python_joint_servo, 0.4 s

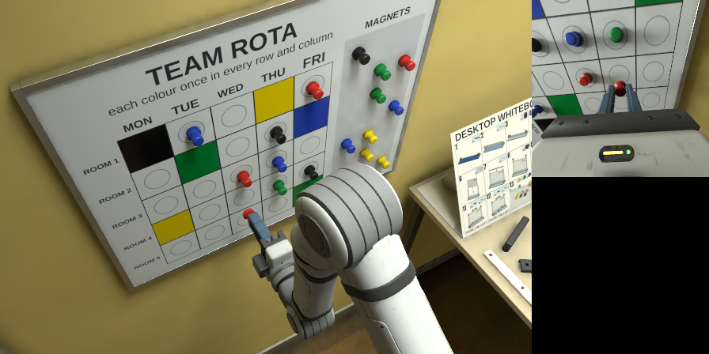R joints -28 39 140 8 -88 -90, 561 226 1063, 94 33 0, 0 0 -100, 19. Torso joints 576. Camera 19 246 1880, 63 -5 -78, -13 -99 -4
arm.servo_j([-0.481, 0.681, 2.436, 0.142, -1.544, -1.569])
arm.gripper.move(0.019)
torso.move(0.576)

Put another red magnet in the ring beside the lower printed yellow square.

arm.servo_j([-0.654, 0.688, 2.335, 0.315, -1.454, -1.603])
arm.gripper.move(0.018)
